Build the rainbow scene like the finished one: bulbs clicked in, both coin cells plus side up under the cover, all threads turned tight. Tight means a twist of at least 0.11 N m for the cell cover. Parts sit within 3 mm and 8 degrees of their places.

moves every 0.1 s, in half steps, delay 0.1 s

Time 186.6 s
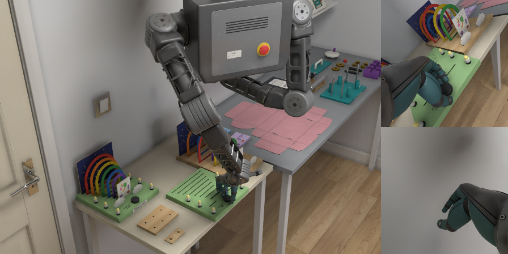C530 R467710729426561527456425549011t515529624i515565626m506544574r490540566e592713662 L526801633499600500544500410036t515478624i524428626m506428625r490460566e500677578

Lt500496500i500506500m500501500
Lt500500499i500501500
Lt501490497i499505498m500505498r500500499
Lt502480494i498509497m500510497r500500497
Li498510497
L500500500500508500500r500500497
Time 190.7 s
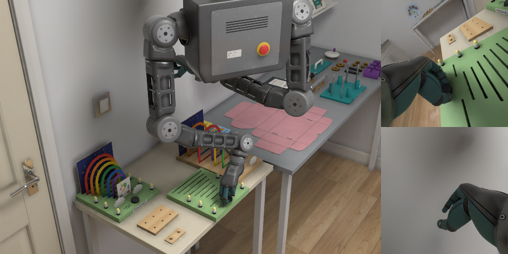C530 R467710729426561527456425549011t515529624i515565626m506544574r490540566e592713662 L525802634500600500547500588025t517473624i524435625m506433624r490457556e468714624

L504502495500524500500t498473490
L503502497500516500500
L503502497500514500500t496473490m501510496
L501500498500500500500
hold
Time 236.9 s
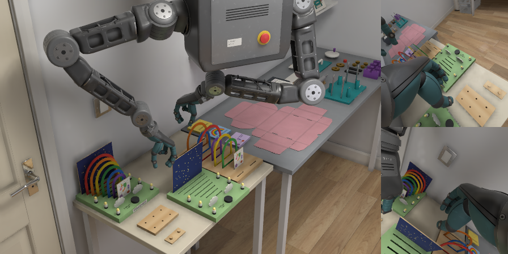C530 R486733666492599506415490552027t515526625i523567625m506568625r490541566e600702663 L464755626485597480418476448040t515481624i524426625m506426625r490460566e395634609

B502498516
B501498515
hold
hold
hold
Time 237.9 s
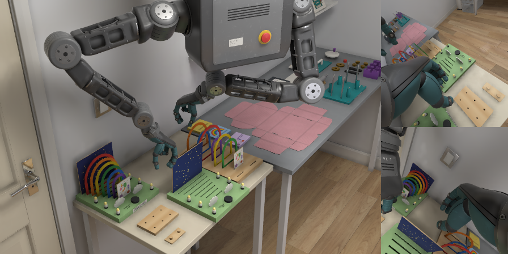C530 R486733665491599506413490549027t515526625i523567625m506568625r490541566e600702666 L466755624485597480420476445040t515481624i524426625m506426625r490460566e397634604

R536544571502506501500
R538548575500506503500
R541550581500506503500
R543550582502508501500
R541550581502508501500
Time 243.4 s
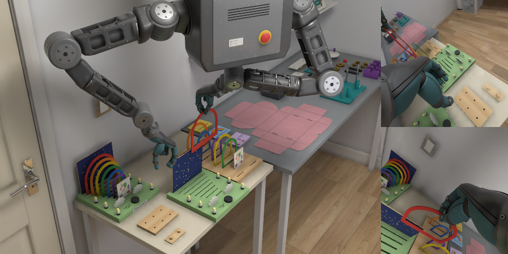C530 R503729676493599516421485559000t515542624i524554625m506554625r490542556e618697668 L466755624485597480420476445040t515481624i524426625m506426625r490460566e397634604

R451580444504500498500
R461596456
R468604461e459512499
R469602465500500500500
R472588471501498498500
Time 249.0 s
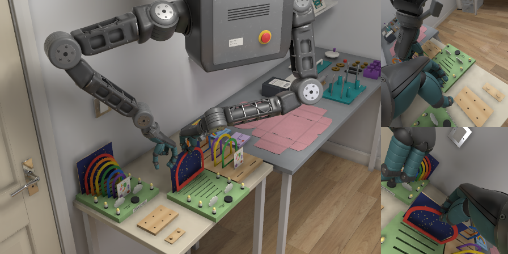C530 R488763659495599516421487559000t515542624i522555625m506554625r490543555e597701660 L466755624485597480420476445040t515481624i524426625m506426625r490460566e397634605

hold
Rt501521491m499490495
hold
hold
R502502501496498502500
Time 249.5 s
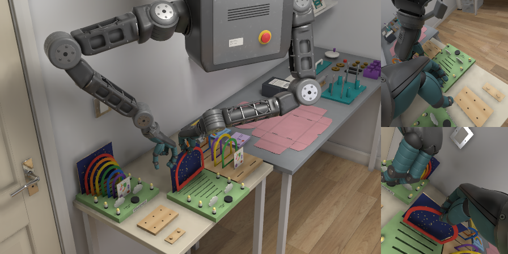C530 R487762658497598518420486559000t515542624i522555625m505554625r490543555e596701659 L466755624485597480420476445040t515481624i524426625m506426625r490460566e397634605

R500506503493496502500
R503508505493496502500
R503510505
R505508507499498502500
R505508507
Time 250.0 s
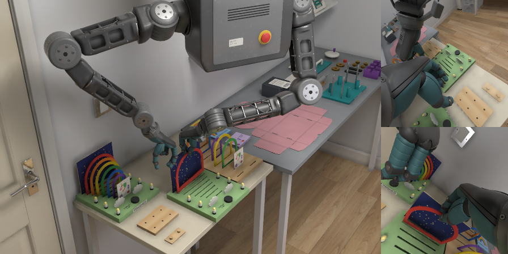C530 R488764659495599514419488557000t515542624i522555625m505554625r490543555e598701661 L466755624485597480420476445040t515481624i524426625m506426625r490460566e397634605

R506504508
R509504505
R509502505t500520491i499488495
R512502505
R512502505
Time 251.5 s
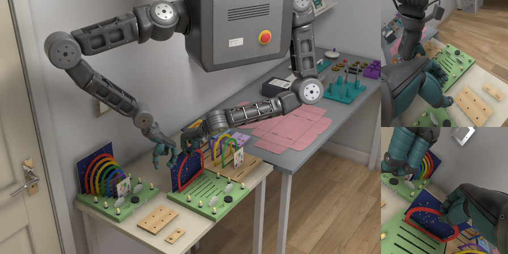C530 R489766659495599514419487557000t514541624i524553625m505553625r490543555e599701662 L466755624485597480420476445040t515481624i524426625m506426625r490460566e397634604

R495504496497500500500
R497504500496500502500
R500506506495500503500t502521491m500491496
R505508510493500505500
R506508511493498505500
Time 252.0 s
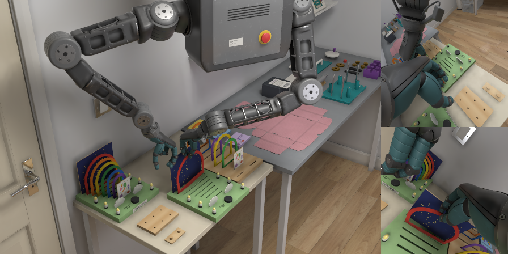C530 R488767659493599511419488558000t515541624i524554625m505553625r490543555e598701662 L466755624485597480420476445040t515481624i524426625m506426625r490460566e397634605

R505508510495498503500
R505508510496500502500
R503506508496500502500
R506506508496500502500
R506508508496500502500
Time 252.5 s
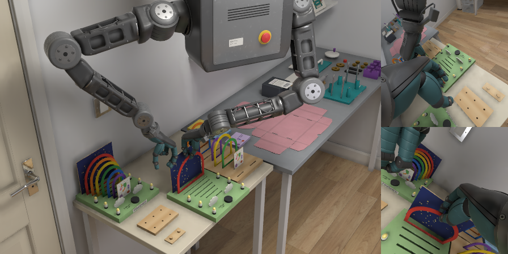C530 R489769661491599507419489558000t515541624i524554625m505553625r490543555e600702664 L466755624485597480420476445040t515481624i524426625m506426625r490460566e397634605

R505510507i497488494m500492496
R502510504e499502513
R500506503
hold
hold
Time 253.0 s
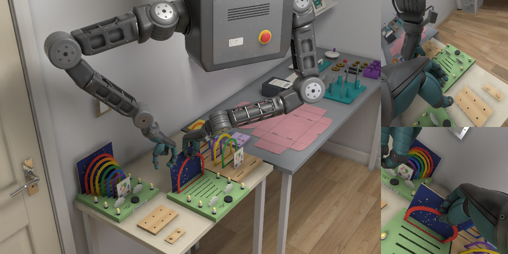C530 R490770662490599505419489558000t515541624i524554625m506553625r490543555e601702667 L466755624485597480420476445040t515481624i524426625m506426625r490460566e397634604

R502500501t500514495i497492497m500495498
R503496500t500503499i499498499m500499499
R503492500t500498500i500501500m500501500
R500486500t500497500i501503500m500503500
R497476500t500493500i501507500m500506500r500499501
R499468502t500485499i500515500m500514500r500498505
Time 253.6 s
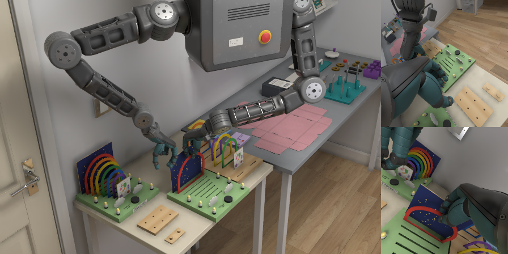C530 R491769662491599505419489558002t515538625i524556625m506555625r490543555e602702666 L466755624485597480420476445040t515481624i524426625m506426625r490460566e397634604

R502456513t500488499i500510500m500511500r500497506
R505446528t500494500r500498507
R507458559500502500500i499500500r500499505
R510480583r500500504
R513494601502502501500e520506557
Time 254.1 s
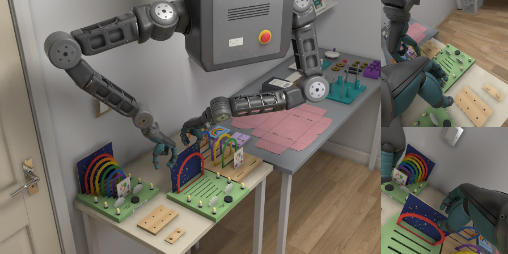C530 R491758668490599505420489558027t515526624i524567625m506568625r490540564e605701668 L466755624485597480420476445040t515481624i524426625m506426625r490460566e397634604

R513498604
R512500606502502501500
R513500604502502501500
R513500604502502501500
R514500605502502501500e513496561
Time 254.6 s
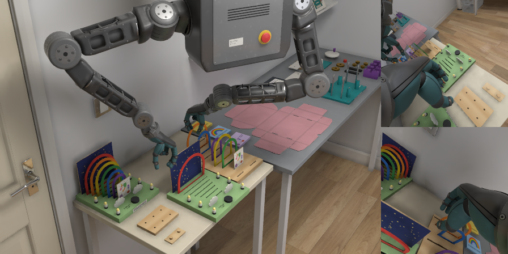C530 R494757694490599506421488560026t515526625i523567625m506568625r490540566e610702682 L466755624485597480420476445040t515481624i524426625m506426625r490460566e397634604

R513500604502502501500e511494563
R511504603e508492560
R512520593503502500500e505492549
R510536577
R508550549502502501500
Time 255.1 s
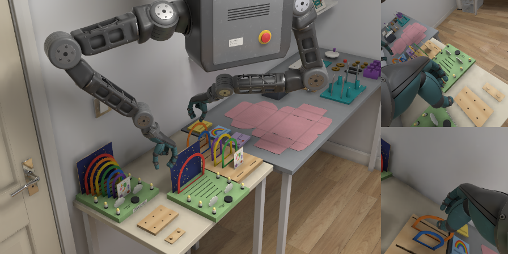C530 R497759721489599508422486561026t515526625i523567625m506568625r490540566e613700697 L466755624485597480420476445040t515481624i524426625m506426625r490460566e397634604

R503550530
R502534510
R500514503
hold
hold
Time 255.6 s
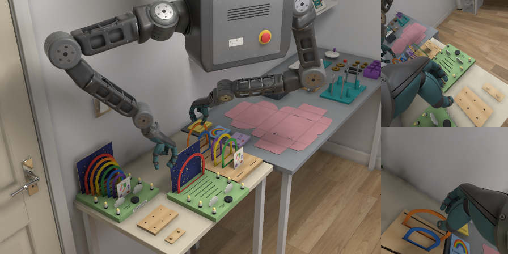C530 R499768728488599509422486561026t515526625i523567625m506568625r490540566e611700699 L466755624485597480420476445040t515481624i524426625m506426625r490460566e397634604

R492510503t500506500i500497501m500495500
R485522508500498500500
R486524507t500506500i500496500m500495500
R495518503t500505500i500494500m500495500
Rt500505500i500494500m500495500
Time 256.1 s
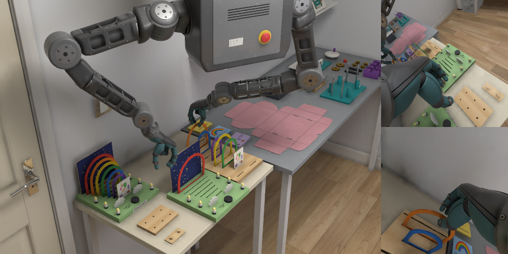C530 R496771729488599509422486560017t515532625i523564626m506563625r490540566e608701699 L466755624485597480420476445040t515481624i524426625m506426625r490460566e397634604

Rt500505500i500494500m500495500
Rt499505500i500493500m500495500
Rt499505500i500494500m500495500
Rt500505500i500494500m500495500
Rt500503499i500497499m500499499
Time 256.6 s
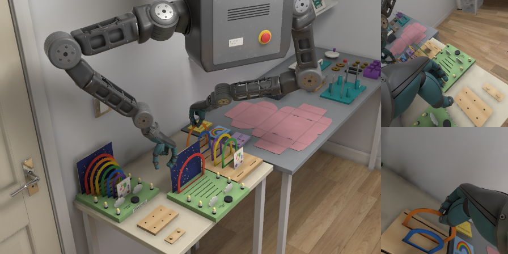C530 R496772729488599509422485560002t515539625i524555626m506555626r490540566e608701699 L466755624485597480420476445040t515481624i524426625m506426625r490460566e397634604

Rt501511496i499494497m500497497r500500499
R501498498t502519492i498491495m500493495r500500497
R500482500t503525489i497491495m500492496
R500464500t503523490i497490495r500500497
R499446502t503522491i497488495m499491496r500500497
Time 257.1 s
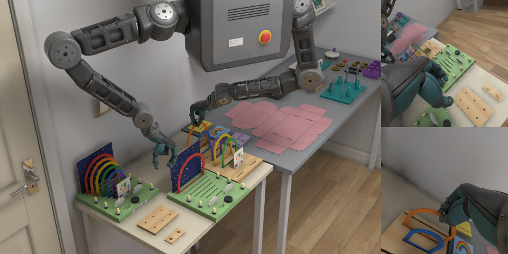C530 R496771729488599509422486561000t515541624i524553626m507554624r490540563e608701699 L466755624485597480420476445040t515481624i524426625m506426625r490460566e397634604

R500436500e515492516
R500422500r500500497e515492519
R500414500e513492519
R500408500r500501497e510492516
R499406502e504494517
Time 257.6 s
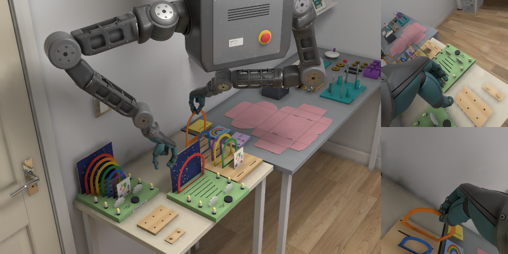C530 R496754729488599509422485561000t515541624i524553626m507554625r490540559e612699702 L466755624485597480420476445040t515481624i524426625m506426625r490460566e397634605

R503410497e502494515
R508418488t503522491r500501499
R528444461
R551476433
R566496412r500501499
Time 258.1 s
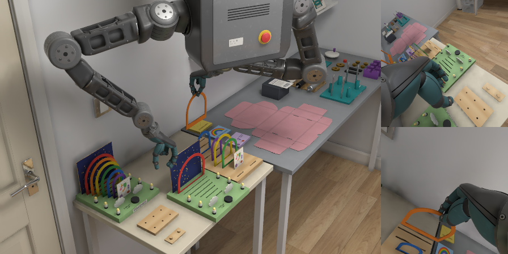C530 R498732726488599509422485561000t515541624i524553626m507554625r490542557e615698704 L466755624485597480420476445040t515481624i524426625m506426625r490460566e397634604

R566500409e568474453
R566500409e568468456
R567502410e568462456
R567500410e565456456
R562498411e555458458
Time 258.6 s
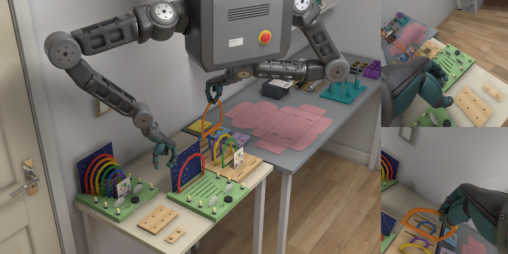C530 R516732703488599509422485560000t515541624i524553626m507554625r490543556e632691692 L466755624485597480420476445040t515481624i524426625m506426625r490460566e397634605

R528488416501500498500e524482452
R490482423504500498500e485512442
R449484424507500498500e445538429
R429494423507502498500e421548420
R418500421505502497500e408544420
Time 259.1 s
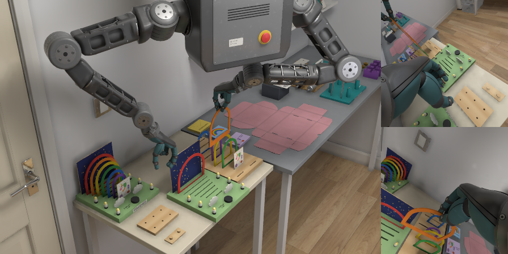C530 R519729682489599512422484560000t515541624i524553626m507554625r490543556e634689678 L466755624485597480420476445040t515481624i524426625m506426625r490460566e397634604

R419508422507500495500e409534428
R432534432507500498500e423524449
R442564444506500500500
R457588458t504522491
R464598466501500498500
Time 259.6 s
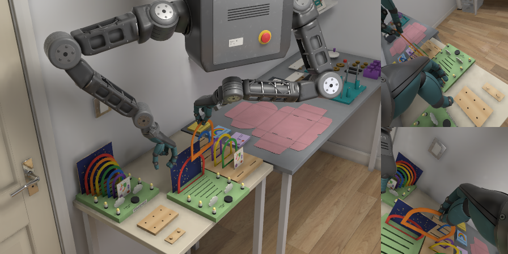C530 R501736664492598518422482560000t515541624i524553626m507554625r490543556e614697662 L466755624485597480420476445040t515481624i524426625m506426625r490460566e397634604

R471604472
R473600474503500500500
R477586477e455512503
R480568480
R488538489
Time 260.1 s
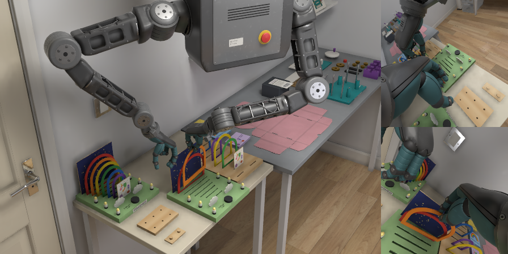C530 R493760657492598520422482560000t515541624i524553626m507554625r490543556e602700660 L466755624485597480420476445040t515481624i524426625m506426625r490460566e397634604

hold
hold
R502500501
R500500500501500498500
R500502500504504495500
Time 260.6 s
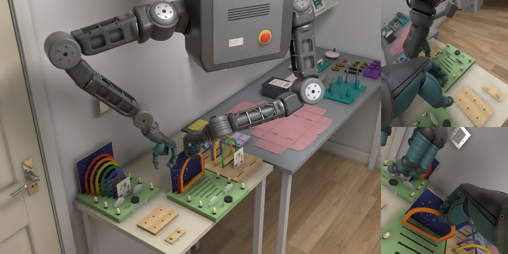C530 R491765655492598520422482560000t515541624i524553626m507554625r490543556e599701661 L466755624485597480420476445040t515481624i524426625m506426625r490460566e397634604

R498502499507508492500
R500504500505508494500
R503506505
R506506508
R506506508
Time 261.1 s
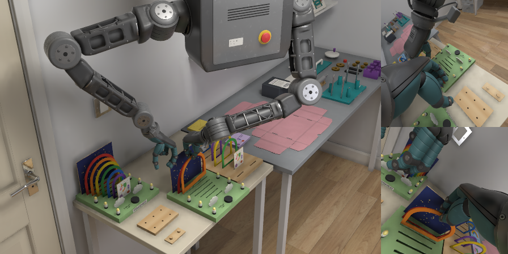C530 R492766656497597523424483562000t515541624i524553626m507554625r490543556e596700658 L466755624485597480420476445040t515481624i524426625m506426625r490460566e397634604

R506504505
R509502505
R512502505
R512502505
R512502505
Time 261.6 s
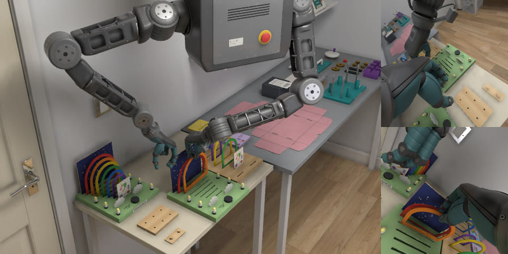C530 R494767657497597523424483562000t515541624i524553626m507554625r490543556e598700660 L466755624485597480420476445040t515481624i524426625m506426625r490460566e397634604

R509502505t505523490
R503502503
R494502498
R490500494
R491500492
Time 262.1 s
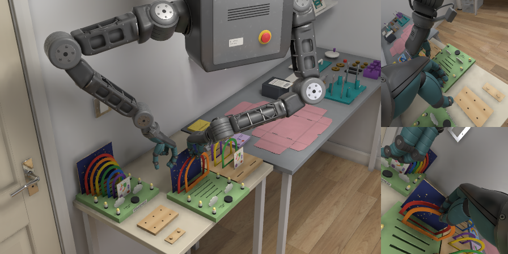C530 R495768658497597523424483562000t516541624i524553626m507554625r490543556e600700660 L466755624485597480420476445040t515481624i524426625m506426625r490460566e397634604

R491500492
R491500492
R492500491
R494502492
R495504493499500502500
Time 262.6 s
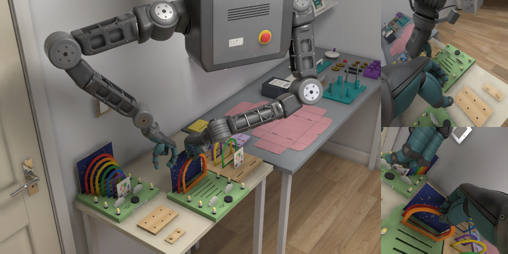C530 R493768656497597523424483562000t516541624i524553626m507554625r490543556e597700659 L466755624485597480420476445040t515481624i524426625m506426625r490460566e397634604

R496504499496498502500
R500506503495498503500
R503506508495500503500
R506508508495500503500
R505508510492500503500
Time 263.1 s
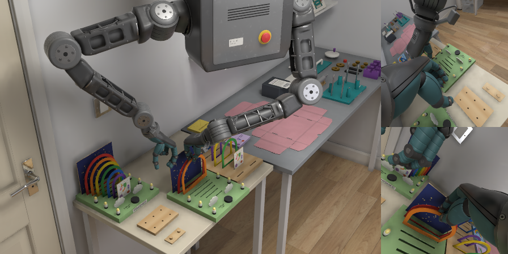C530 R492769656495598520424483562000t516541624i524553626m507554625r490543556e597701659 L466755624485597480420476445040t515481624i524426625m506426625r490460566e397634604

R506506511
R506506511495500503500
R506508508495500503500
R506508508495500503500m498491496
R503508508
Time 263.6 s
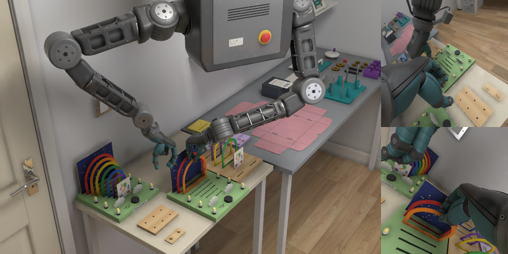C530 R494771658493599515424485563000t516541624i524553626m507554625r490543556e600701662 L466755624485597480420476445040t515481624i524426625m506426625r490460566e397634604

R502508507
R502508504i496487495m500492497
hold
R502502501
hold
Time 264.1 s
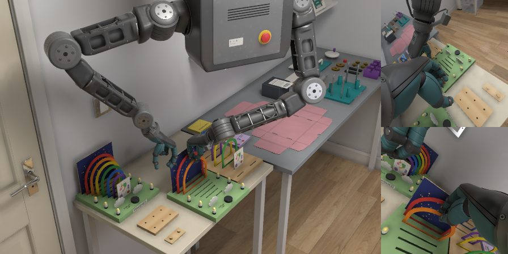C530 R494772659491599514424485563000t515541624i523553626m506554625r490543556e601701663 L466755624485597480420476445040t515481624i524426625m506426625r490460566e397634604

hold
R502500501t502512496i499493497m500496498
R503496500t499500500i501500500m500499500
R503490500498500499500t500498500i500502500m500502500
R500484500t500496500i499504500m500504500
R497476500t501491499i500511499m500511499r500499502
R500470500t500487499i500514499m500513500r500498506
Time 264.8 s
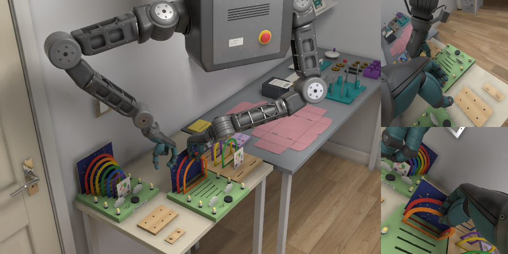C530 R495770659492599513424486563005t515537625i523556626m506557625r490543556e602701663 L466755624485597480420476445040t515481624i524426625m506426625r490460566e397634604

R508454509t500490500i500510500m500508500r500498508e519498506
R517446523i500504500r500498506
R533458550499498502500r500499504
R549480572
R557494590499498502500r500500502
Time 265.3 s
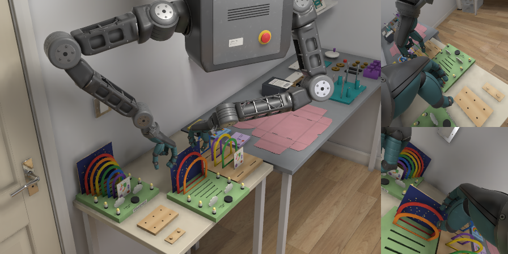C530 R499760666492599512424486563027t515526625i523568625m506567625r490540564e609700665 L466755624485597480420476445040t515481624i524426625m506426625r490460566e397634605

R557498590499498502500
R560500589499498502500e563480568
R560502589499498502500e562474569
R559502591499498502500e560468568
R557504587499498502500e555464564
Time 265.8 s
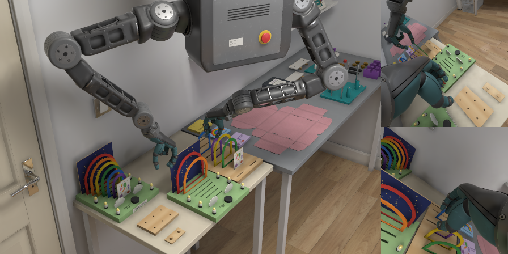C530 R514759689490599511423485562027t515526625i523567625m506567625r490540566e625695681 L466755624485597480420477445040t515481624i524426625m506426625r490460566e397634605

R552518580499498502500
R546536566
R530550545499500502500
R516552524499500502500
R506536508
